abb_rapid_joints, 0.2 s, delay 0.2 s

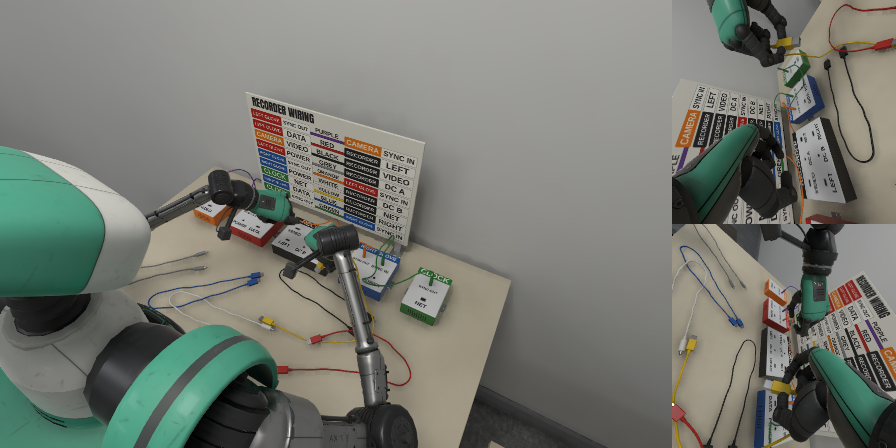R joints 31 33 -30 119 48 -81 -19, 462 -92 205, 20 -10 -97, 48 88 1, 3, tips 17 34 107, 20 59 108, 7 45 63, -10 43 55, -22 42 51. L joints 38 33 -39 108 40 -67 -30, 538 93 184, 43 20 -88, -40 92 1, 9, tips 18 -30 106, 18 -65 108, 6 -43 74, -10 -40 66, -21 -39 60. Torso joints 318. Base. Camera -32 -414 917, 61 36 -70, 50 -87 -1
T_ROB_R: MoveAbsJ [31.1,33.4,-29.7,118.9,48.1,-80.6,-19.4], vmax, fine, tool0;
T_ROB_R: g_MoveTo 3.3;
T_ROB_R: Set_thumb [17.3,33.8,106.6];
T_ROB_R: Set_index [19.6,59.0,108.2];
T_ROB_R: Set_middle [6.7,45.2,62.6];
T_ROB_R: Set_ring [-9.8,43.2,55.5];
T_ROB_R: Set_little [-21.9,41.7,50.8];
T_ROB_L: MoveAbsJ [38.1,33.2,-39.5,107.7,40.2,-67.0,-30.2], vmax, fine, tool0;
T_ROB_L: g_MoveTo 9.2;
T_ROB_L: Set_thumb [17.5,-29.7,106.4];
T_ROB_L: Set_index [17.7,-64.6,107.5];
T_ROB_L: Set_middle [6.3,-43.3,74.4];
T_ROB_L: Set_ring [-9.8,-40.1,65.9];
T_ROB_L: Set_little [-20.9,-39.2,59.6];
Set_torso [317.9];
Set_base [0.0,0.0,0.0];

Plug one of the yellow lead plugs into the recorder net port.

T_ROB_R: MoveAbsJ [31.9,43.6,-22.2,126.3,61.8,-74.3,-46.7], vmax, fine, tool0;
T_ROB_R: g_MoveTo 0.0;
T_ROB_R: Set_thumb [19.1,50.5,97.0];
T_ROB_R: Set_index [21.2,43.2,98.5];
T_ROB_R: Set_middle [6.7,45.3,62.6];
T_ROB_R: Set_ring [-10.0,43.4,55.4];
T_ROB_R: Set_little [-21.3,41.2,51.0];
T_ROB_L: g_MoveTo 9.4;
T_ROB_L: Set_index [17.5,-64.5,107.3];
T_ROB_L: Set_middle [6.3,-43.3,74.6];
T_ROB_L: Set_ring [-9.8,-40.2,65.3];
T_ROB_L: Set_little [-21.5,-39.2,59.0];
